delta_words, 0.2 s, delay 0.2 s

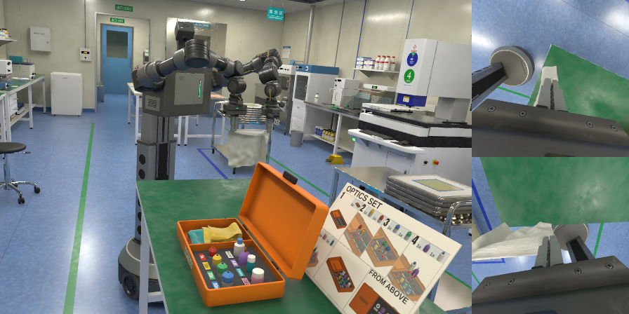R 16 328 1861, 1 100 0, -88 1 -48, 3. L 199 338 1963, -1 100 0, 48 0 -88, 3. Base. Camera 607, 2 25 97, 100 -9 0

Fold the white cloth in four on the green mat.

R left 1 down 1 away 1 tipaway 0 close 3 L right 2 up 1 away 2 tipaway 0 open 2 B464498568
